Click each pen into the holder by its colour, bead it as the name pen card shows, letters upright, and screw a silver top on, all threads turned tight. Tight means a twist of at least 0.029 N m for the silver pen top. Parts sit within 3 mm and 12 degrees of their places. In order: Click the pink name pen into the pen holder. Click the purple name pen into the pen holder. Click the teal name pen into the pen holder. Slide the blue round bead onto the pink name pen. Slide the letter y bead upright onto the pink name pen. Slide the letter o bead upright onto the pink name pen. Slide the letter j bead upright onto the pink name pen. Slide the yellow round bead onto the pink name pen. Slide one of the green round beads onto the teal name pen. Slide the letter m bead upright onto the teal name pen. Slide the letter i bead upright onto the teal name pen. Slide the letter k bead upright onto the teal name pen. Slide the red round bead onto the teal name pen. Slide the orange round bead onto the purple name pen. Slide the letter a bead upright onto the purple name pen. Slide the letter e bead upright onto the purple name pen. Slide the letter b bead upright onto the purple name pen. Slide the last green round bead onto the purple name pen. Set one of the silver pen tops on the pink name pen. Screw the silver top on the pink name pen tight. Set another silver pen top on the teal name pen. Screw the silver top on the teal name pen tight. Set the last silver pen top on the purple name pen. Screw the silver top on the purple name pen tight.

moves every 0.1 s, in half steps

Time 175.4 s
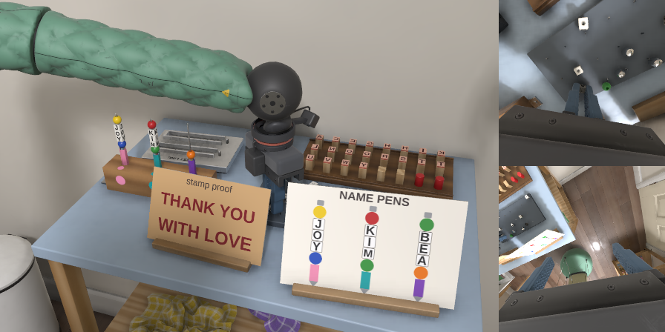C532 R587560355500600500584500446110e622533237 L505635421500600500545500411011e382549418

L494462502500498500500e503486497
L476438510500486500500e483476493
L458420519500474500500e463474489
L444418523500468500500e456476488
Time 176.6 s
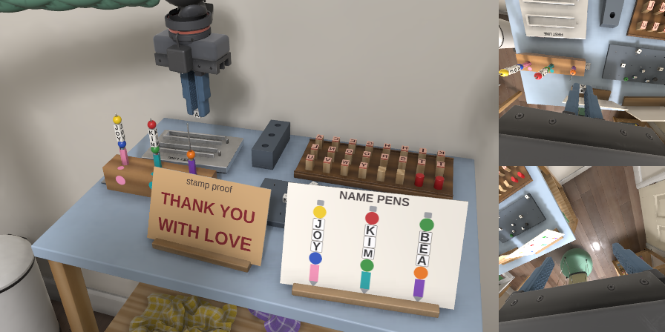C532 R586560355500600500584500446110e622533237 L475594435501600500589499454011e350535407

L469498515500480500500
L485504507
hold
hold
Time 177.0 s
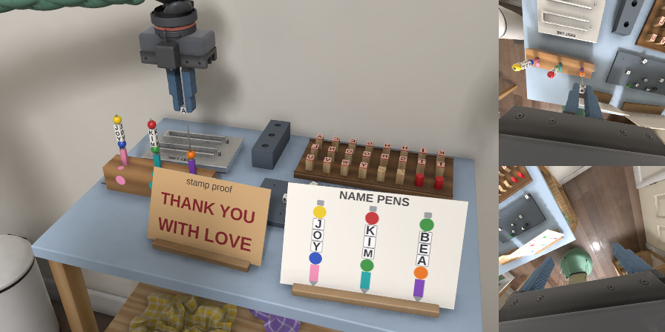C532 R586560356500600500584500446110e622533237 L469594438500600500594500465011e346537406

hold
L499496496
hold
hold
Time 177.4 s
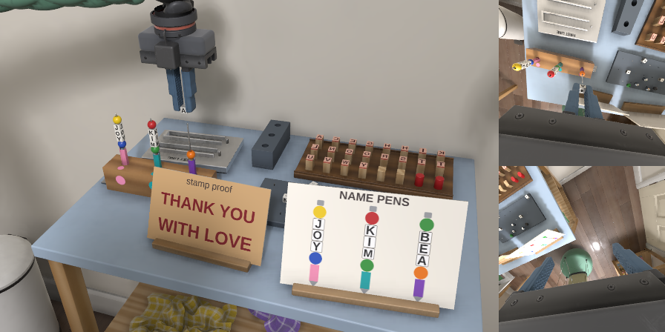C532 R586560355500600500584500446110e622533237 L469594438500600500594500465011e346537406

L501496496
hold
hold
hold
L499512496
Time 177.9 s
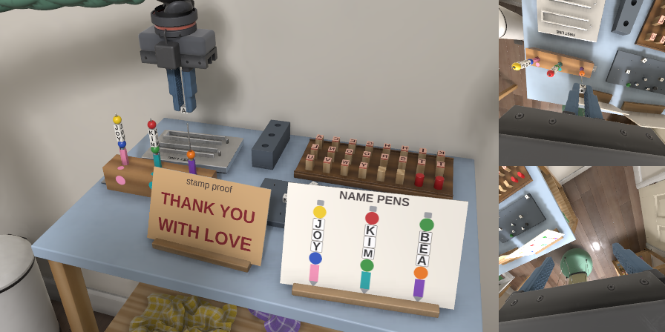C532 R586560355500600500584500446110e622533237 L470594438500600500594500465011e346536406

L499526496500498500500
L499524498
L501518497500500500500
L501526497e515506508
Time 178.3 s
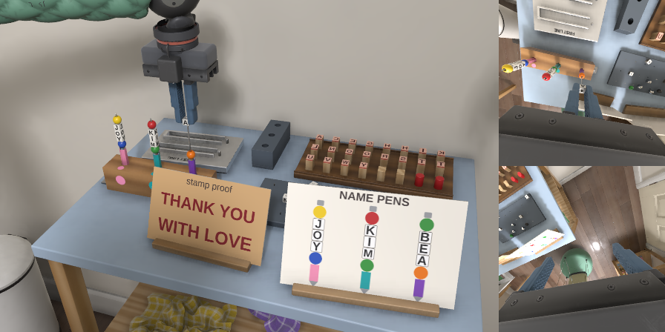C532 R586560355500600500584500446110e622533237 L470599438500600500594500465011e346539407

L499536498
L499540498
L499536498
L499532496
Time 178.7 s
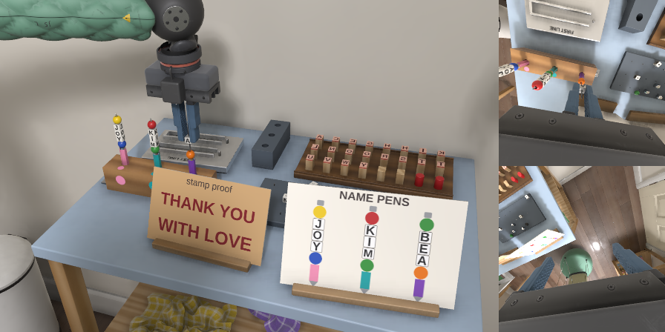C532 R586560355500600500584500446110e622533237 L470608438500600500594500465011e347541408

L499522496
L499516498
L499508498
L499502496
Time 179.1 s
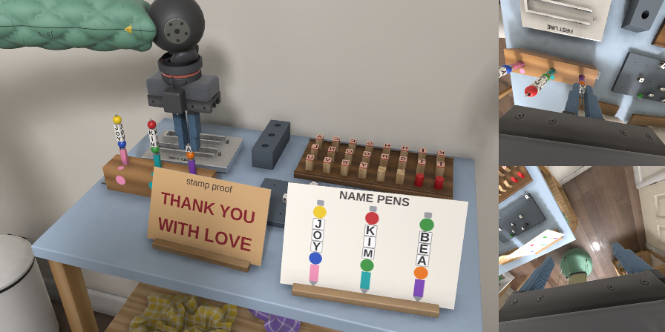C532 R586560355500600500584500446110e622533237 L470612438500600500594500465011e347543408

hold
hold
L499496498500500500510
L499496498500500500508
hold
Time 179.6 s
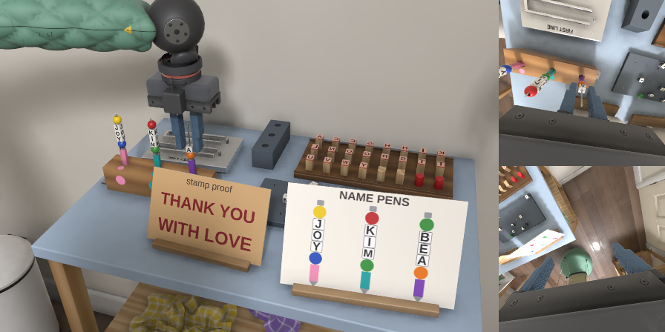C532 R586560355500600500584500446110e622533237 L470612438500600500594500465021e347543408

hold
L499494498
L499478498e513490502
L501456497e513482500
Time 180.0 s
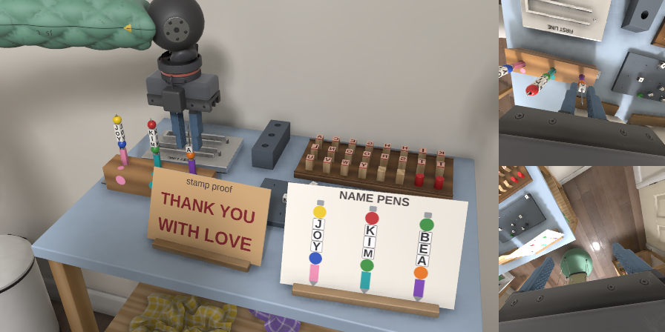C532 R586560355500600500584500446110e622533237 L470612438500600500594500465019e347542408

L505424496500502500500e518472498
L516406497500504500500
L551434495500510500500
L585480495500518500500
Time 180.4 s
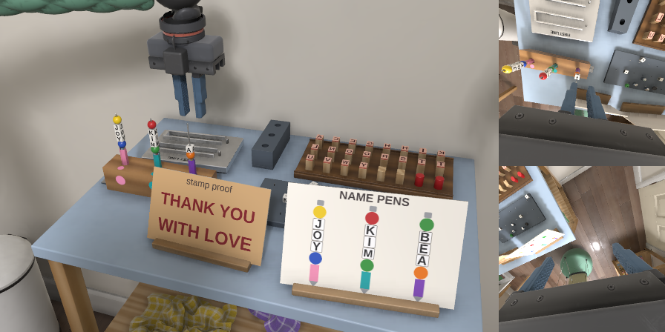C532 R586560355500600500584500446110e622533237 L473596438501600500593499463019e351536408

L595526495501522502500e604496528
L594554496500522500500e604508528
L589564495500520500500e602518527
L587566494502520499500
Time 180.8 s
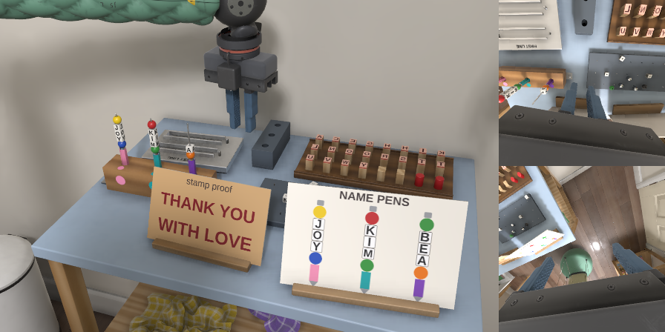C532 R587560356500600500584500446110e622533237 L496605437499600499585500447019e372536413

L587564494501520497500
L585564495499520498500
L583564495500518500500e602536514
L578564495502518499500e599538511
